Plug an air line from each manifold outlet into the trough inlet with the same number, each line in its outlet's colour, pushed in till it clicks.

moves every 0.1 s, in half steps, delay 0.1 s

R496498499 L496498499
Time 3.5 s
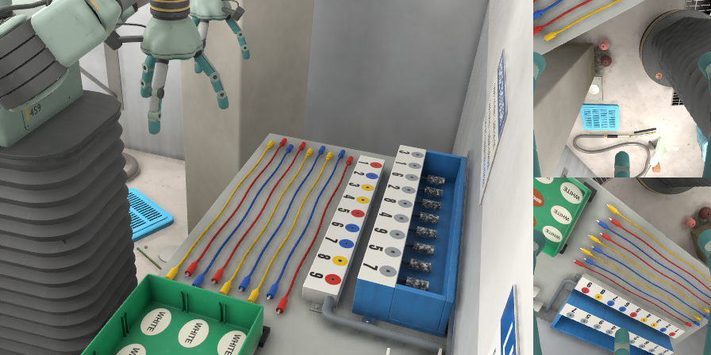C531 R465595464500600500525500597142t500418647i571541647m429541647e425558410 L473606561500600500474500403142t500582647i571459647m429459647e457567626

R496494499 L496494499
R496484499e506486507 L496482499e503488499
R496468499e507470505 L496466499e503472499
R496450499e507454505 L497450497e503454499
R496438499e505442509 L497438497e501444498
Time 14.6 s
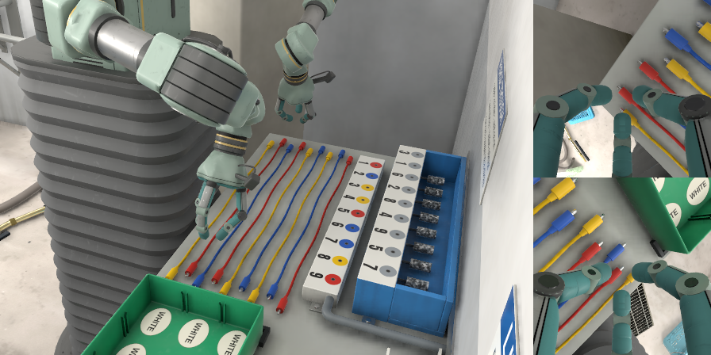C531 R479655458479588458403476498023t500480646i517509646m483509646e480568423 L527655590511589545573524436024t500520647i517490647m482490647e538569622

R483504500500498500500 L484504502500502500500
R466512499497496501500 L468512505503504499500
R438524499495494502500 L442522510505508498500
R422532497493492502500 L427530512508510497500
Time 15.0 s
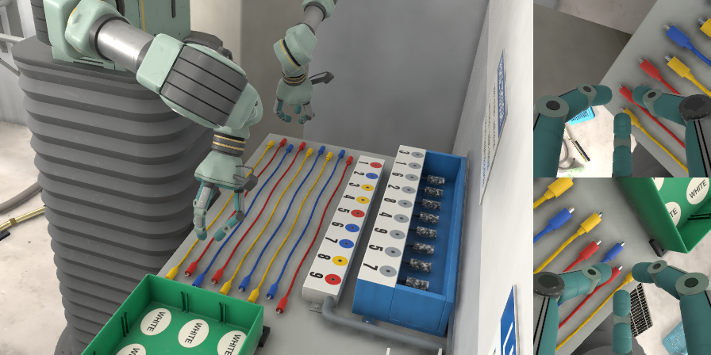C531 R476656458479588457403475497023t500480646i517509646m483509646e480571423 L525657591512588546572524435024t500520647i517490647m482490647e539571620

R411538497493490502500 L418536513508512497500
R411538497493490502500 L418536513508512497500
R423534498495492502500 L429530511505510498500
R440524500496494500500 L444522510505508498500
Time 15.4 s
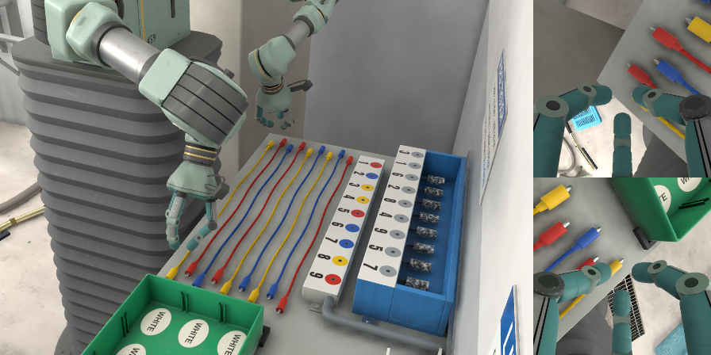C531 R462663458481586452404474493023t500480646i517509646m483509646e481580426 L511663593517586549568526431024t500520647i517490647m482490647e540581611

R463514501497496501500 L465512506
hold
hold
L497498501
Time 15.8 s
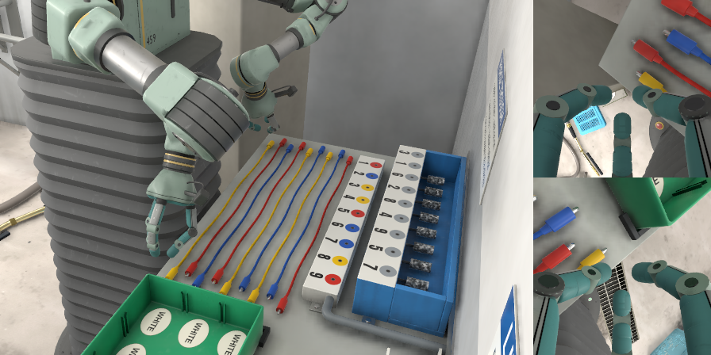C531 R456665457481585450404473491023t500480646i517509646m483509646e481583427 L506665594519585550566526430024t500520647i517490647m482490647e540585608

hold
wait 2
R502506494508500497500 L503506499495500502500e500490511
R506516490517498494500 L509516499490498505500e495488524
R511530478528498489500 L516530498483498506500
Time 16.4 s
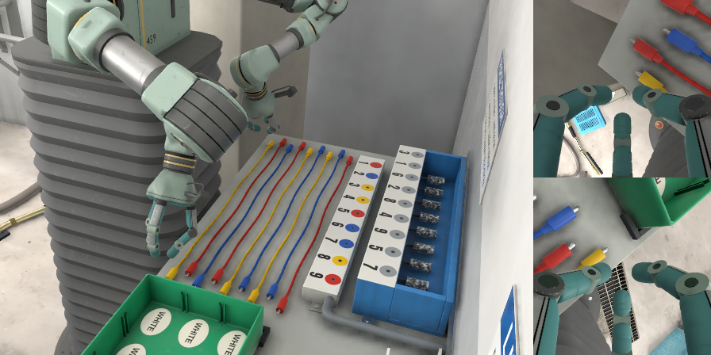C531 R457667457482587453404475490023t500480646i517509646m483509646e479582424 L507667594518586548566526429024t500520647i517490647m482490647e540584609

R512540475536498486500e388494407 L519540495477498508500
R512540475536498486500e377504413 L517542496477498508500
R508536480528498489500e393510432 L514536497483498506500
R504528489516498493500e437512464 L509528499
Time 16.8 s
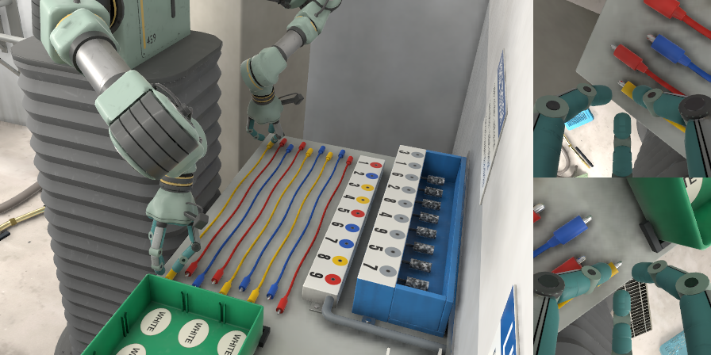C531 R459674453489595471402484485023t500480646i517509646m483509646e461583410 L510674593513592537566520428024t500520647i517490647m482490647e537585620

R501522496e473512487 L504522500e498506506
R500516500e494510500 L502516501e501504496
R499510502501500498500e499506502 L499510502498500499500e502502494
hold
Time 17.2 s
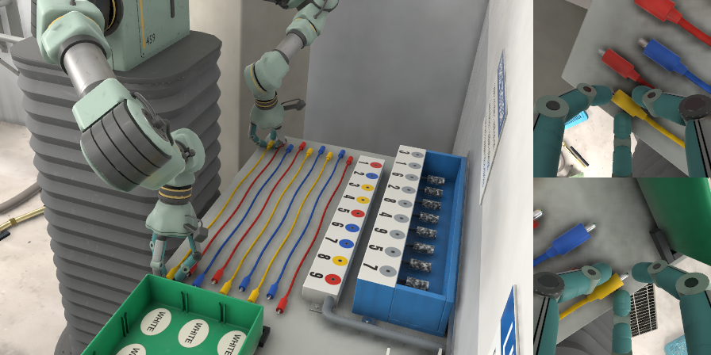C531 R460677453491596474402486484023t500481646i517509646m483510646e457584409 L511677592512593536566519427023t500519646i517490647m483490646e536585621

R497502501 L495504502
Rt500499501 Lt500502501
R497502501
Rm499501501
Rt500498501 Lt500503502
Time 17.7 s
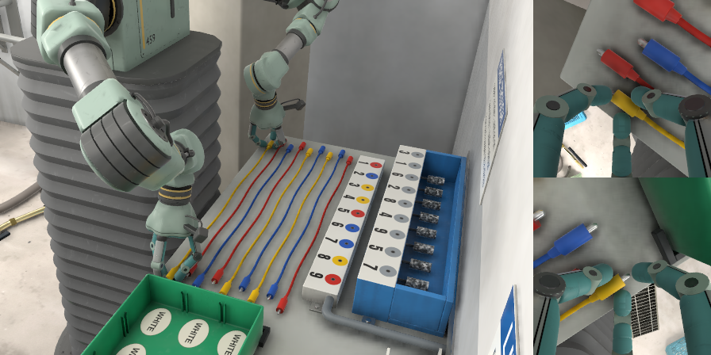C531 R460677453492596474402487484022t500481646i517509646m484510646e457584409 L511677592513593535566518427022t500518646i517490647m484490646e537585621

R495502502492502503500m498500501 L495504502506500500500m498500501
R494502504484502509500 L493504502514500497500t500504502
R493502508471504512500t500497501 L489504500524498494500
R489502511461504517500 L487504501533496492500m498500501
R487504512456506519500t500497502m497501501 L485506500538494491500t500504502
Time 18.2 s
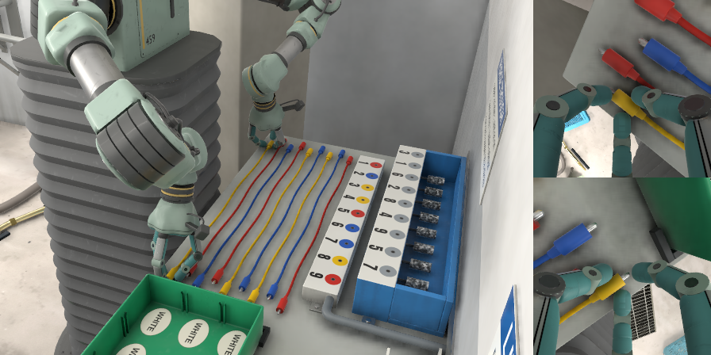C531 R460677453487593465403482487023t500481646i517509646m483509646e467587416 L510677592515589542568522430023t500519646i517490647m483490646e539588611

R486504514453506520500 L482506502540494490500
R484504513453506520500 L482506502540494490500
R484506513456504519500 L482506502539496489500m498499501
R487504510461504517500t500496502 L484506502533496492500t500505502
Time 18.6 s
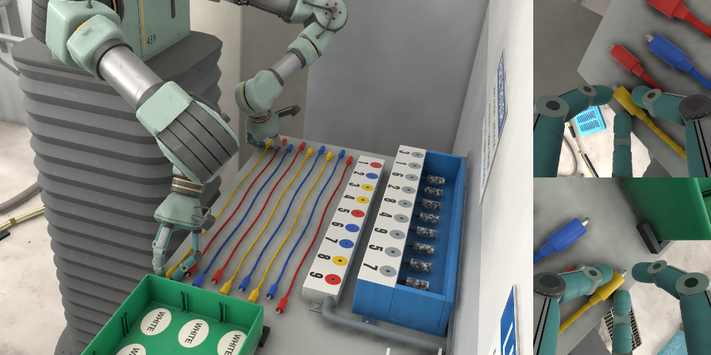C531 R458677455477578442405469497022t500481646i517509646m483510646e482594432 L509677592519576562572532438023t500519646i517490647m483491647e540594593

R488504508471504514500 L486506503526498493500
R491504505482502508500t500495502 L490504503516498498500
Rm498501501
Rt500495502 Lt500505502
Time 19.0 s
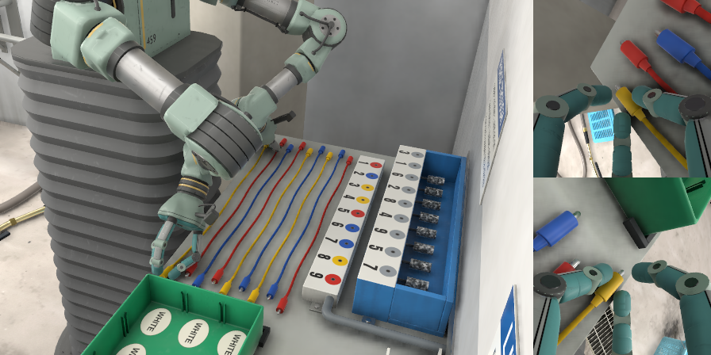C531 R457677456471566431407463504023t500481646i517509646m483510647e487598441 L507676592521566572574537444024t500520646i517490647m483490647e538597586

hold
hold
R496504499499500504500 L497504503504500501500
R498504499496500505500t500495502 L499504502506500500500
R501504503491500505500 L500504500511500500500
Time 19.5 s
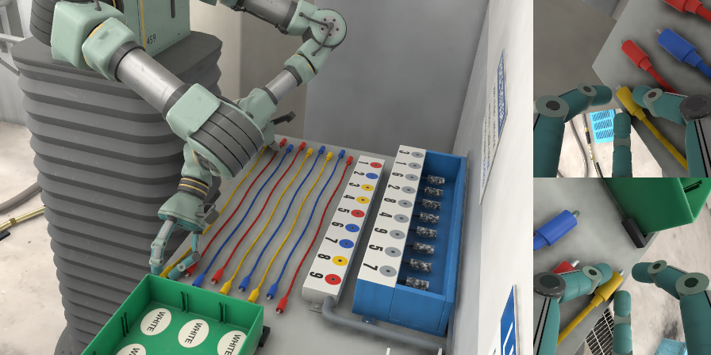C531 R457677456471565430407463504024t500481647i517509646m482511647e487598442 L507676592521565573574537445024t500520646i517490647m482490647e538597585

R503504508489500506500 L503504499512500498500
R508504514490500505500 L503504499512500498500
R508504518493500506500m499499501 L501504498510500497500t500505503
R509504516t500494502 Lt500506503m498501500
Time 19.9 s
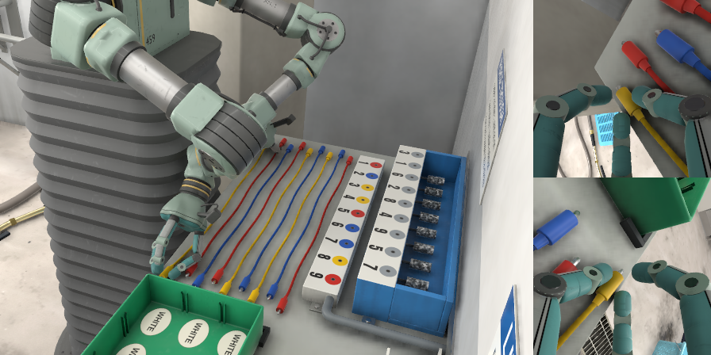C531 R457676457469560427408461507024t500481647i517509646m482511647e489599446 L507677592522560577575540447024t500519646i517490647m483489647e537599581

Rt500502501i497499500m503497500 Lt500499502i496502500m503503500
R503504503499500502500t500505500i496498500m505496499 L501504503t500496501i496503500m505504500
Ri496498500 Lt500496500i496503500
Rt500503499i498499499m504497498 Lt500496498i496502498m504503498
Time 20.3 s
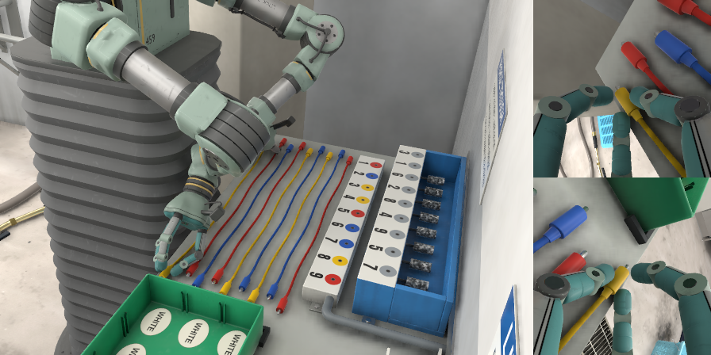C531 R459677458468560426408460507016t500485647i515508646m486509647e490600447 L508677591522559578575540448016t500515647i514492647m486491647e537599580

R498502499t500503498i497498498m505497497 Li496502498m504504497
Rt500503498i496498498m506496497 Lt500497499i496502498
hold
Rm504495498 L497500501
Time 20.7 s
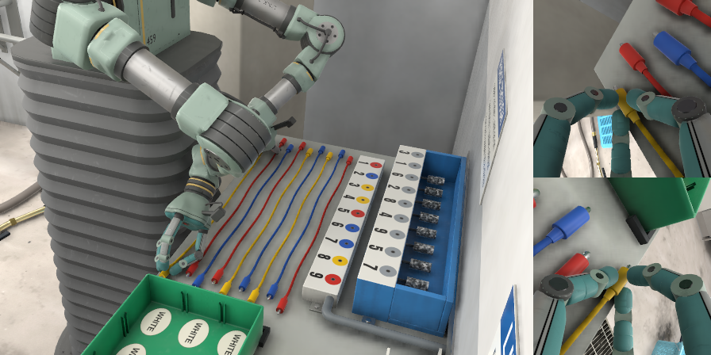C531 R459677458468560426408460507011t500487646i511506645m487509646e490600447 L508677591522559578575540448011t500513646i510494645m487491646e537599580

R498500499 L497498501
R498494499 L497492501
R498484499 L497482501
R498468499 L497466501
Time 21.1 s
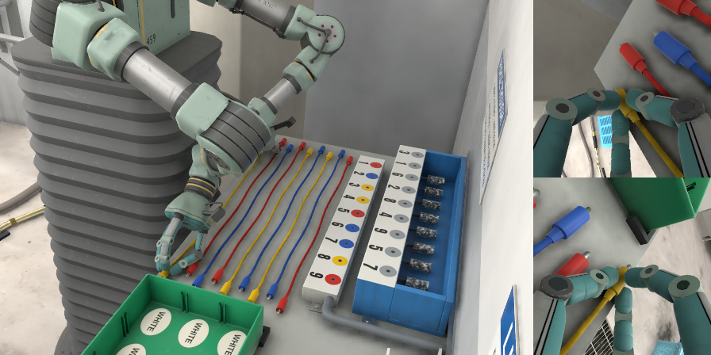C531 R459677458468560426408460507011t500487646i510506644m487509647e490599447 L508677591522559578575540448011t500513646i509495645m487491646e537599580

R503452499498500499500 L503452499499498497500
R524442499498502488500 L521442489493494491500
R551436496499506476500 L546438477485490483500
R584436494500510461500 L575436463478484474500
